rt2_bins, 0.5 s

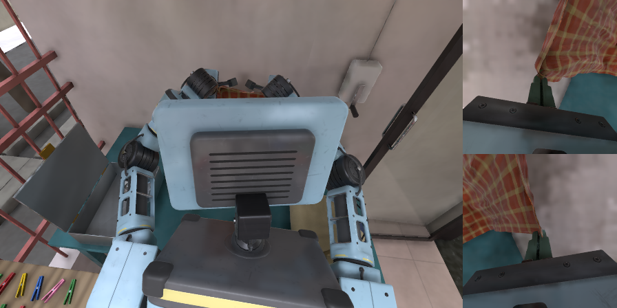R 737 -38 1084, 82 1 -58, 58 0 82, 2. L 738 181 1086, 82 -1 -57, -57 0 -82, 2. Base. Camera -32 17 1569, 67 8 -74, 14 -99 2

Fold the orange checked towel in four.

0 147 128 108 128 137 128 255 147 128 109 128 137 128 255 128 128 128
